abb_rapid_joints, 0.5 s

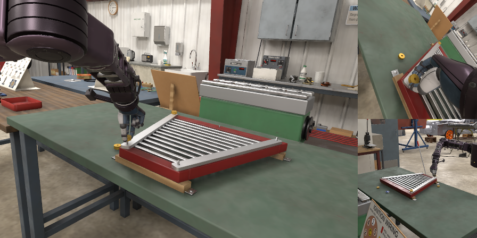R joints 103 34 -118 104 90 -31 10, 502 -18 85, 0 0 -100, 50 86 0, 19, tips 13 21 104, 20 53 105, 6 53 105, -9 36 47, -18 35 42. Torso joints 651. Base. Camera 356 -693 335, 40 88 -27, 92 -39 7
MoveAbsJ [103.3,34.3,-118.2,103.5,90.0,-31.0,9.8], vmax, fine, tool0;
g_MoveTo 18.9;
Set_thumb [13.2,21.4,103.9];
Set_index [20.5,53.0,105.2];
Set_middle [5.6,52.8,105.3];
Set_ring [-8.9,36.1,46.9];
Set_little [-18.4,35.5,42.3];
Set_torso [650.8];
Set_base [0.0,0.0,0.0];

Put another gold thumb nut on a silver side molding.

MoveAbsJ [103.2,34.1,-118.3,103.8,89.2,-30.9,10.7], vmax, fine, tool0;
g_MoveTo 3.7;
Set_thumb [13.8,33.3,101.1];
Set_index [19.6,48.5,103.9];
Set_middle [5.3,46.7,103.1];
Set_ring [-9.1,36.4,46.8];
Set_little [-18.1,35.5,42.3];
